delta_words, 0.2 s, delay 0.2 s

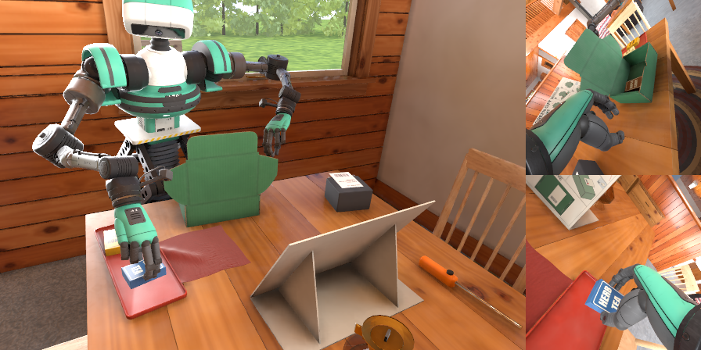R -241 524 610, -7 99 -8, 61 -2 -79, 50, tips 15 14 124, 23 78 126, 6 78 125, -10 41 57, -22 41 52. L 53 464 1144, 6 97 -24, 50 18 85, 31, tips 15 -24 125, 23 -70 125, 7 -70 125, -10 -40 66, -21 -39 60. Base. Camera 607, 2 44 90, 100 -4 0

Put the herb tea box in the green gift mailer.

R left 60 up 26 away 87 tipaway 1 ccw 15 close 15t501512499i499494499m500494499r500502499l500501499 L left 1 open 1t500500500i500500500m500500500r500500500l500500500 B500500500
